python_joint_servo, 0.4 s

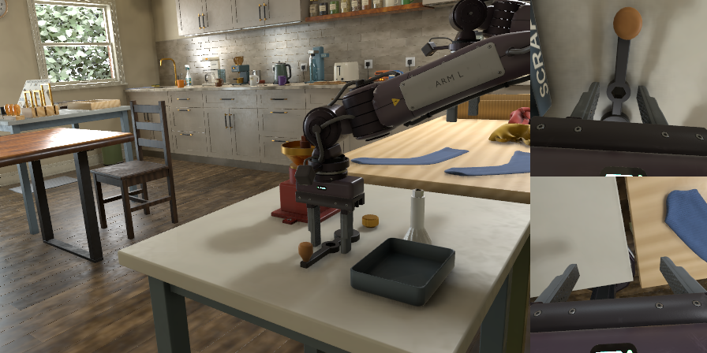R joints -4 -7 -1 106 -31 -104 30, 416 -153 996, 0 0 -100, 0 -100 0, 110. L joints 9 -1 7 63 7 -72 82, 474 268 814, 0 0 -100, 99 11 0, 50. Torso joints 945. Base. Camera 21 873 1127, 69 -68 -24, -71 -70 -6
right.servo_j([-0.076, -0.124, -0.018, 1.858, -0.537, -1.817, 0.532])
right.gripper.move(0.110)
left.servo_j([0.163, -0.019, 0.128, 1.102, 0.131, -1.257, 1.436])
left.gripper.move(0.050)
torso.move(0.945)
base.move(0.000, 0.000, 0.000)

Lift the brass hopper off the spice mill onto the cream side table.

left.servo_j([0.138, -0.019, 0.115, 1.193, 0.146, -1.324, 1.431])
left.gripper.move(0.024)
